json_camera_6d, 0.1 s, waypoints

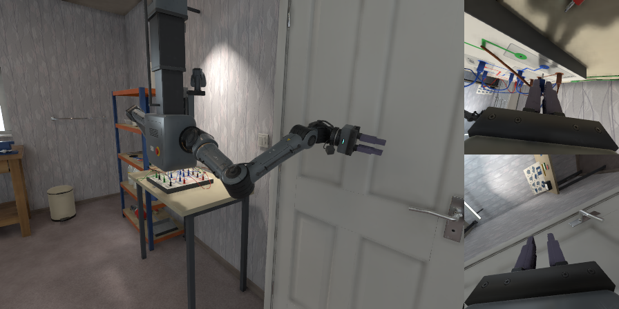R 486 -24 765, 80 28 -53, 1 88 47, 25. L -450 88 1861, 74 66 -12, 32 -18 93, 11. Base. Camera 1355, 2 -98 -20
{"right": {"position": [0.486, -0.024, 0.765], "rotation": [-0.606, 0.381, -0.699, 0.005, 0.880, 0.475], "gripper": 0.025}, "left": {"position": [-0.450, 0.088, 1.861], "rotation": [-0.596, 0.724, 0.348, 0.320, -0.183, 0.930], "gripper": 0.011}, "base": [0.000, 0.000, 0.000]}

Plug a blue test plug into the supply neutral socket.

{"right": {"position": [0.487, -0.023, 0.765], "rotation": [-0.606, 0.381, -0.699, 0.005, 0.880, 0.475], "gripper": 0.025}, "left": {"position": [-0.449, 0.105, 1.867], "rotation": [-0.602, 0.722, 0.341, 0.308, -0.183, 0.934], "gripper": 0.000}, "base": [0.000, 0.000, 0.000]}
